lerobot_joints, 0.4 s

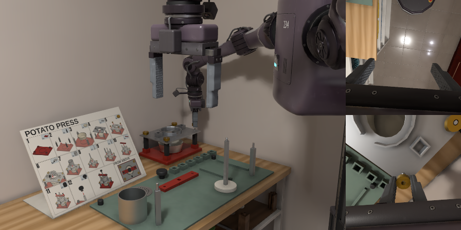R joints 50 77 -75 41 -67 12 -128, 324 -715 139, 0 -1 -100, 7 -100 0, 26. L joints 167 51 -144 123 -82 41 -165, 377 277 483, 0 0 -100, -78 62 0, 110. Torso joints 926. Base. Camera 377 899 615, 3 -97 -26, -100 -3 -1
{"right_j1.pos": 49.9, "right_j2.pos": 77.3, "right_j3.pos": -74.9, "right_j4.pos": 41.2, "right_j5.pos": -67.3, "right_j6.pos": 11.9, "right_j7.pos": -128.4, "right_grip.pos": 24, "left_j1.pos": 167.0, "left_j2.pos": 51.1, "left_j3.pos": -143.5, "left_j4.pos": 122.9, "left_j5.pos": -81.7, "left_j6.pos": 41.2, "left_j7.pos": -165.2, "left_grip.pos": 100, "t1.pos": 925.8, "forward.pos": 0.0, "left.pos": 0.0, "turn_left.pos": 0.0}

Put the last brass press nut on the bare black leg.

{"right_j1.pos": 49.1, "right_j2.pos": 75.8, "right_j3.pos": -75.3, "right_j4.pos": 39.4, "right_j5.pos": -66.2, "right_j6.pos": 12.6, "right_j7.pos": -128.7, "right_grip.pos": 0, "left_j1.pos": 166.9, "left_j2.pos": 51.0, "left_j3.pos": -143.4, "left_j4.pos": 122.9, "left_j5.pos": -81.6, "left_j6.pos": 41.2, "left_j7.pos": -165.1, "left_grip.pos": 100, "t1.pos": 925.8, "forward.pos": 0.0, "left.pos": 0.0, "turn_left.pos": 0.0}
